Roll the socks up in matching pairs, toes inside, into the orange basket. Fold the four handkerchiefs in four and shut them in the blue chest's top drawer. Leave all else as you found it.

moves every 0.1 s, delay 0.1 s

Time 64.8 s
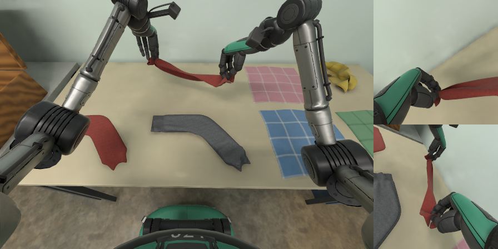C555 R539572352500600499436500576000t516547621i521558625m505555625r488551622l472552610e589576279 L473572381500600500507500400000t513450620i522442626m505440626r488449622l473447610e437562292 E500545

B483549500
B482552500
B482555500
B481557500
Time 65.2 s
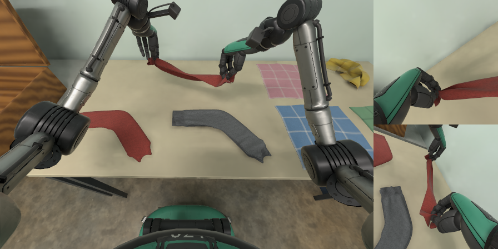C555 R539572352500600499436500576000t516547621i521558625m505555625r488551622l472552610e588576278 L473572381500600500507500400000t513450620i522442626m505440626r488449622l473447610e435562292 E500545

B481558499
B480558499
B480558500
B481556500
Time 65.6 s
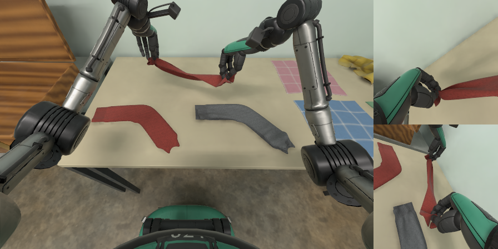C555 R539572352500600499436500576000t516547621i521558625m505555625r488551622l472552610e588576278 L473572381500600500507500400000t513450620i522442626m505440626r488449622l473447610e435562292 E500545

B482554500
B483551500
B484548499
B485543499
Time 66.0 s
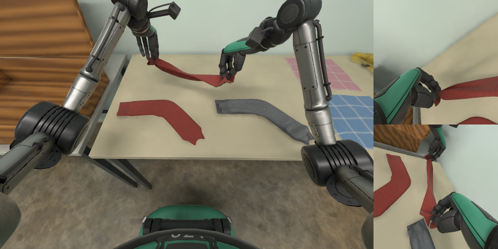C555 R539572352500600499436501576000t516547621i521558625m505555625r488551622l472552610e590576279 L474572381500600500507500400000t513450620i522442626m505440626r488449622l473447610e438563293 E500545

B487538500
B489533500
B491527500
B493521500
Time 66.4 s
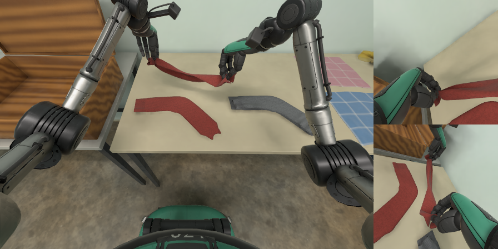C555 R539572352500600499436501576000t516547621i521558625m505555625r488551622l472552610e589576279 L474572381500600500507500400000t513450620i522442626m505440626r488449622l473447610e437563292 E500545

B495514500
B498507500
hold
hold
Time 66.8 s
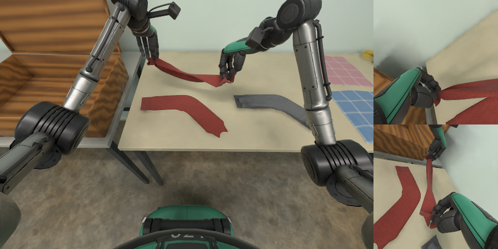C555 R539572352500600500436500576000t516547621i521558625m505555625r488551622l472552610e588576278 L474572381500600500507500400000t513450620i522442626m505440626r488449622l473447610e436563292 E500545

hold
hold
hold
hold
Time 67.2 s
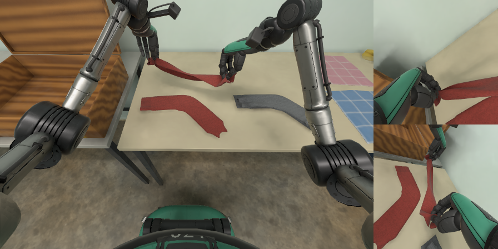C555 R539572352500600499436500576000t516547621i521558625m505555625r488551622l472552610e588576278 L473572381500600500507500400000t513450620i522442626m505440626r488449622l473447610e435563292 E500545

hold
hold
hold
hold
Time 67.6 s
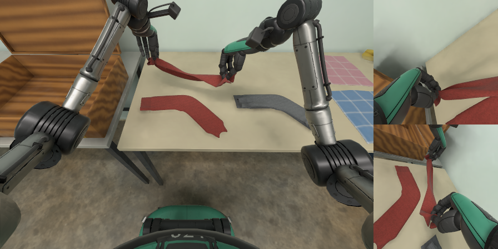C555 R539572352500600499436500576000t516547621i521558625m505555625r488551622l472552610e588576278 L473572381500600500507500400000t513450620i522442626m505440626r488449622l473447610e435563292 E500545

hold
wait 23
R501509499 L500509500
R502519498 L500519501
R502524497 L500524501
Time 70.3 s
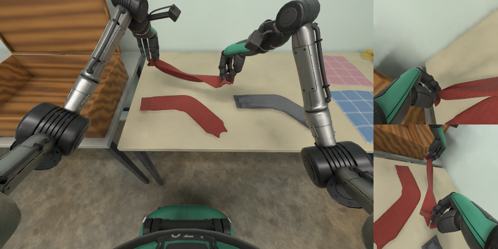C555 R540574351500600499436500576000t516547621i521558625m505555625r488551622l472552610e588577277 L474575381500600500507500400000t512450620i522442626m505440626r488449622l473447610e435563291 E500545

R502523497501500500500 L500522501
R500520495 L499519497
R497516492 L498516493
R496514491 L496514491
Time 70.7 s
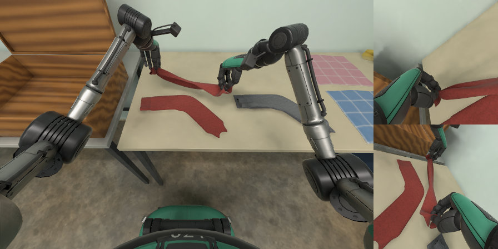C555 R540584350500600500436500576000t516547621i521558625m505555625r488551622l472552610e589581272 L473584380500600500507500400000t512450620i522442626m505440626r488449622l473447610e434567289 E500545

R496514491 L496514491
R496513491 L496513491
R495512490 L496512490
R495511489 L495511489
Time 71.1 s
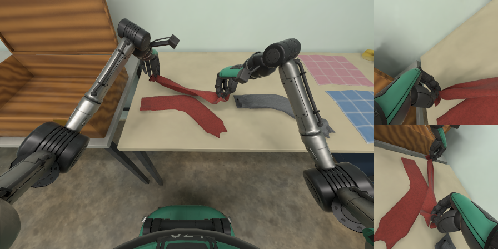C555 R538589346500600500436500577000t516547621i521558625m505555625r488551622l472552610e590585267 L472590376500600500507500400000t512450620i522443626m505440626r488449622l473447610e432572285 E500545

R495511488 L495510489
R496510489 L495510489
R495510489 L495511489
R494511487 L494511487
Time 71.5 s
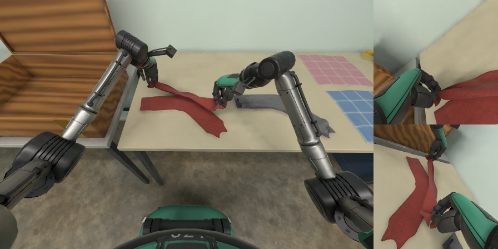C555 R536593342500600500436500576000t516547621i521558625m505555625r488551622l472552610e591587263 L470594372500600500507500400000t512450620i522442626m505440626r488449622l473447610e428576281 E500545

R493512485 L493512485
R493511484 L493512484
R493511483 L493511484
R493510484 L493510485
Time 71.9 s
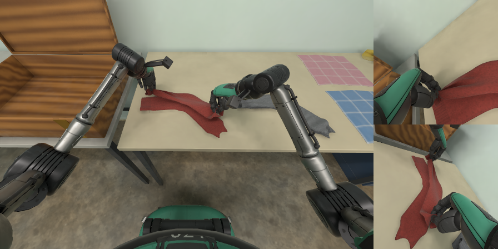C555 R533599335500600500436500577000t516547621i521558625m505555625r488551622l472552610e591590257 L467599366500600500507500400000t512450620i522442626m505440626r488449622l473447610e424580275 E500545

R494509486 L493509486
R494508487 L494508486
R494508487 L495508487
R495507493 L497507492
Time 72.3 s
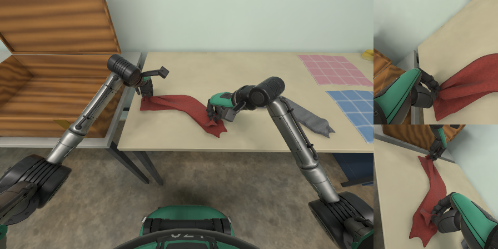C555 R531603329500600500436500577000t516547621i521558625m505555625r488551622l472552610e592592252 L464603360500600500507500400000t512450620i522443626m505440626r488449622l473447610e420582269 E500545

R497507499 L499507497
R497507503 L500507500
R497506503 L500508500
R498505503 L500507500
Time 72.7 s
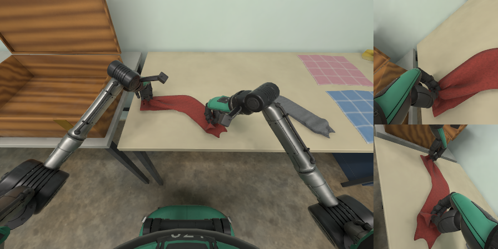C555 R529606329500600500436500577000t516547621i521558625m505555625r488551622l472552610e592593250 L463606358500600500507500400000t512450620i522443626m505440626r488449622l473447610e419584267 E500545

R498505503 L500506500
hold
L500502500
R500500500
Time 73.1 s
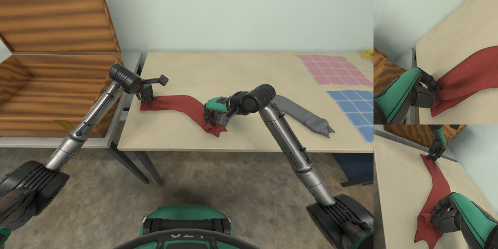C555 R528607330500600500436500577000t516547621i521558625m505555625r488551622l472552610e591593250 L464608358500600500507500400000t512450620i522443626m505440626r488449622l473447610e419584266 E500545

hold
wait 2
R500500499t505533479m500489494 Lt508470481
R501500498t503519490i499486494m499497498r499507501l499507501 Lt506484490i498514493m500508495r499493501l499493501
R502500498t500490501i499507499m499514500r499516501l498517502 L500500500500500499500t503512502i499494499m499492498r499485501l498486501
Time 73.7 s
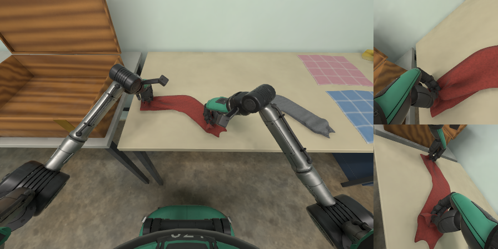C555 R529608330500600500436500577000t516547621i521558625m505555625r488551622l472553610e591593250 L463608358500600500507500400000t512450620i522442626m505440626r488448622l473447610e419584266 E500545

R502500498t499469503i499521500m500520501r500525500l500526500 Lt503534505i500480500m499483499r500474500l500477500
Rt499464503i499524500m500519501r501518499l501522499 Lt504537505i500478500m500483500r501482499
R501500499i500517500m500515500r501511499 Lt501527502m500487500r501490499
R502500498t500490500i500505500m500508500r500508499l501506499 Lt500509500i500495500m500495500r500495499l501493499
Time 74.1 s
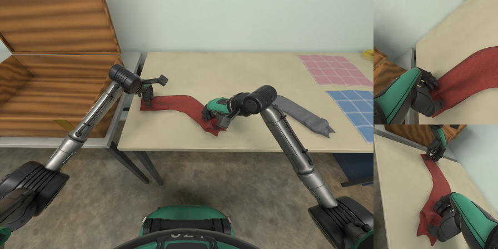C555 R529608329500600500436500577046t515517624i521579625m504576625r488575622l472580610e592593249 L464608358500600500507500400044t515482624i521422625m504423625r488424622l472424610e419584266 E500545

R502500498t500498500
R502500498t500501500 Lt500499500i500501500
R502500498r500501500 L500500500t500499500
R502500498
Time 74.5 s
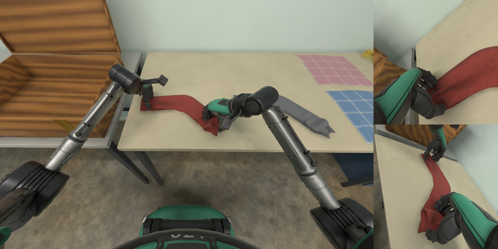C555 R530608328500600500436500577055t515512624i521581625m504581625r488582621l472584610e592593248 L464608358500600500507500400051t515487624i521420625m504420625r488420621l473418609e419584266 E500545

R502501498
L501500500
R501500498
R501500498500500499500 L500500500
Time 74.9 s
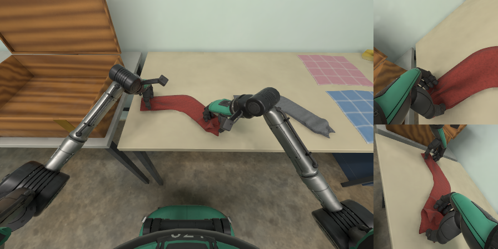C555 R531608328500600500436500577054t515512624i521581625m504582625r488582621l472584610e593593247 L464609359500600500507500400050t515486624i521421625m504420625r488420621l473418609e419584266 E500545

R502500498
R502500498
R502501498
R501501498
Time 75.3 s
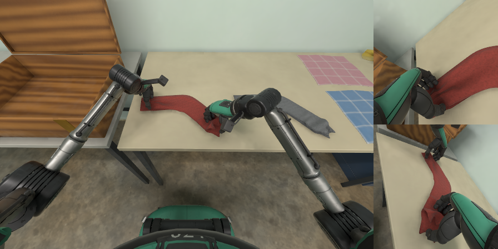C555 R531608327500600500436500577054t515512624i521581625m504582625r488582621l472584610e594593247 L464609359500600500507500400050t515486624i521421625m504420625r488420621l473418609e419584266 E500545

R501500498m500499500 L500500500
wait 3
Ri501500500
hold
R501501499
hold
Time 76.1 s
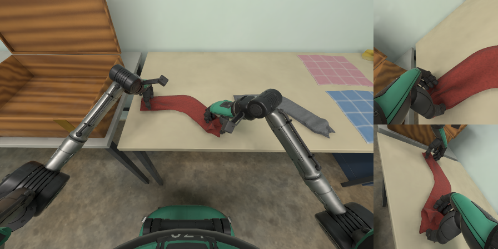C555 R532608326500600500436500577054t515512624i521582626m504581625r488582621l472584610e594593246 L464609359500600500507500400050t515486624i521421625m504420625r488420621l473418609e419584266 E500545

hold
R500501500
hold
R500499500i499499499m500499499 L500499500
R500493500499500500500 L500493500
R500486500i499499500 L501485500
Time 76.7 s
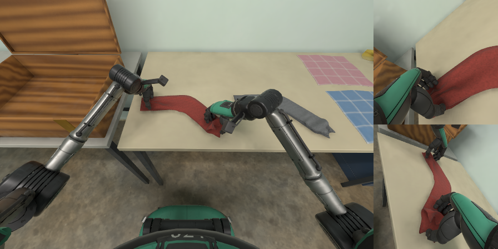C555 R532608326500600500436500577054t515512624i521581625m504581625r488582621l472584610e594593246 L464609359500600500507500400050t515486624i521421625m504420625r488420621l473418609e419584266 E500545

R500482501 L501481500e498493508
R500482500500501501500t500497501i500503501m500503501r500502500l500503500 L500480500
R502484497502501502500t500492500i501509500m500509501r500508500l500508499 L497478500499500501500
R504486495503500503500 L495474500
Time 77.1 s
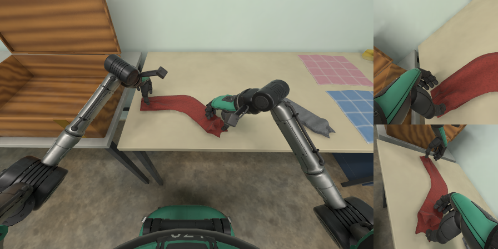C555 R532601326499600500436500577057t515510625i521583626m504582625r488583621l472586610e594592249 L464601358500600500507500400050t515486624i521421625m504420625r488420621l473418609e418582268 E500545

R505488493504500503500i500505500e503501489 L495473500
R505488494505500504500 L494473500
R505488494505500504500 L494473500
R505488493504500504500 L494473500
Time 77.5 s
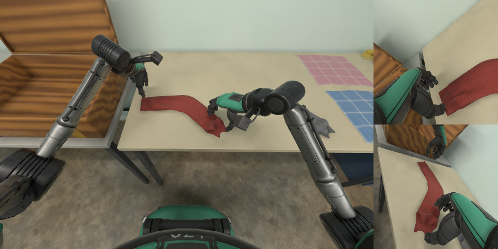C555 R534596324494600507437491577070t515505624i521590625m504589625r488590621l472592608e595592245 L461590359500600499507499400050t515486624i521421625m504420625r488420621l473418609e418579272 E500545

R505488493504500504500 L494473500
R505489494504500503500 L495475500
R503493497 L497484500
R501497499 L499494500
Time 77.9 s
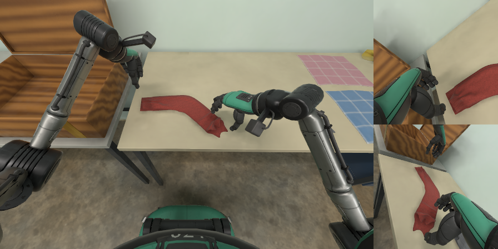C555 R536591321489599513437484576070t515505624i521590626m504589625r488590621l472592608e598592240 L459579359500600499507499400050t515486624i521421625m504420625r488420621l473418609e417575276 E500545

R500499500500500500500
R500500500
hold
hold
R500501500 L500498500
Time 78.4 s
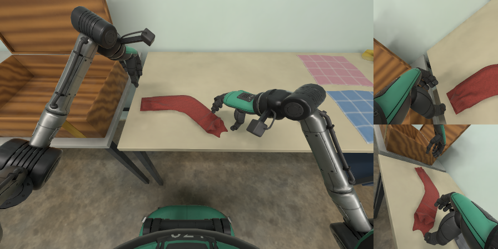C555 R536591321489599513437483576070t515505624i521590626m504589625r488590621l472592608e598592240 L459578359500600499507499400050t515486624i521421625m504420625r488420621l473418609e417575276 E500545

Re499497496 L500495500e501497499
R500501500e499493492 L500491500501500500500e504494497
R500500499e499488490 L500486499e505490496
Re499485488 L500484499e505486496
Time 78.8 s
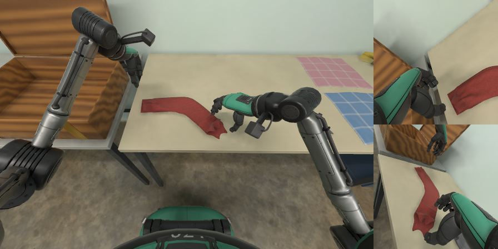C554 R536594322489599513437483576070t515505624i521590626m504589625r488590621l472592608e598593239 L459578360500600500507500400050t515486624i521421625m504420625r488420621l473418609e418576277 E500545

Re499483487 L500482499e506482496
Re498481486 L500481500e506481495
Re498480486 L500481500e506480495
Re498479487 L500480500e505479495
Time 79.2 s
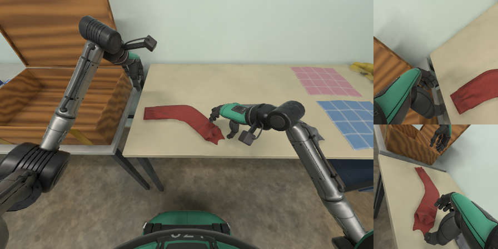C552 R536602326489599513437483576070t515505624i521590626m504589625r488590621l472592608e597594238 L459579363500600500507500400050t515486624i521421625m504420625r488420621l473418609e421576279 E500545

Re498480488 L500481500e505480495
Re498482490 L500484500e505482496
R501500499e498485492 L500486500e505486497
Re499488493 L500488500e505489498
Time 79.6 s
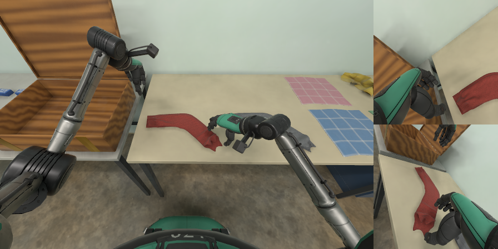C550 R536612330489599512437484576070t515505624i521590626m504589625r488590621l472592608e596596238 L459581367500600500507500400050t515486624i521421625m504420625r488420621l473418609e423579281 E500545

R500499500 L500492500e505493498
L500496500e504497499
Le503500500
hold
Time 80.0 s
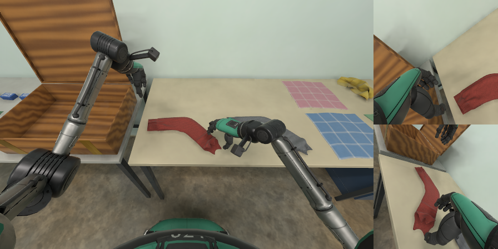C549 R536616331489599512437484576070t515505624i521590626m504589625r488590621l472592608e596596237 L459582368500600500507500400050t515486624i521421625m504420625r488420621l473418609e425579281 E500545

hold
hold
R501498499 B501501500
R502499498 B502502500
R503500497 B503504500
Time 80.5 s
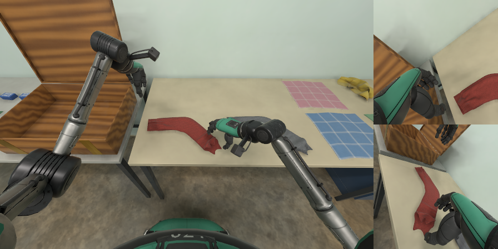C549 R536616331489599513437483576070t515505624i521590626m504589625r488590621l472592608e596596237 L459582368500600500507500400050t515486624i521421625m504420625r488420621l473418609e425579281 E500545

R505500496 B504505500
R506499494 B506506500
R508499493 B507508500
R509499493 B508509499
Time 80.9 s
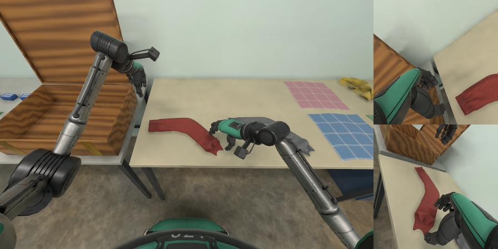C549 R538616329489599513437483576070t515505624i521590626m504589625r488590621l472592608e597595235 L459582368500600500507500400050t515486624i521421625m504420625r488420621l473418609e425579282 E500545

R509499492 B508510499
R510500490 B509511500
R511500489 B510512500
R511499489 B511512499
